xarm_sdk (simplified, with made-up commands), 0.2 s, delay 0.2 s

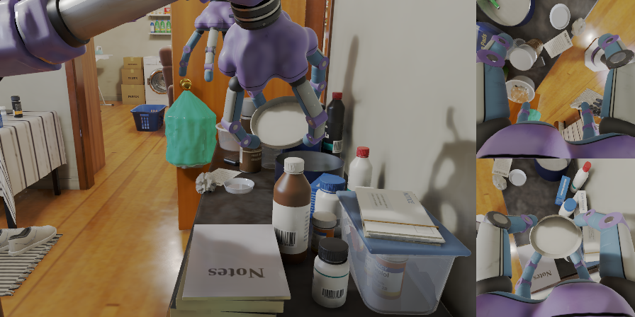R 749 -502 270, 37 45 -81, 39 -87 -31, 103, tips 0 -60 179, 61 0 179, 0 62 179, -61 0 178. L 737 -11 300, 0 0 -100, -43 -90 0, 195, tips 0 110 179, 110 0 179, 0 -110 179, -110 0 179. Camera 543 -1074 389, 22 93 -30, 97 -22 1
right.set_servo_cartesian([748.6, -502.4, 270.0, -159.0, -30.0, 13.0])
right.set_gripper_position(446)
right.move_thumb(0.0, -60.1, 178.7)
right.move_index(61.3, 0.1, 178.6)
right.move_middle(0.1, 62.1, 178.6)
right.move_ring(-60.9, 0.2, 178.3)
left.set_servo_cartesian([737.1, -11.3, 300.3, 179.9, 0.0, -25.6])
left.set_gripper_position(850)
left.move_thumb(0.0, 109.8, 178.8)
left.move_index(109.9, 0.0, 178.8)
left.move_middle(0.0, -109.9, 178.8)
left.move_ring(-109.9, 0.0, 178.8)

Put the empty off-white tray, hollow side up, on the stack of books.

right.set_servo_cartesian([685.9, -569.0, 192.6, -173.6, -10.3, 10.2])
right.set_gripper_position(382)
right.move_thumb(0.0, -50.6, 176.9)
right.move_index(47.7, 0.1, 176.2)
right.move_middle(-0.1, 47.5, 176.0)
right.move_ring(-48.3, 0.0, 175.9)
left.set_servo_cartesian([737.0, -11.3, 300.3, 180.0, 0.0, -25.6])
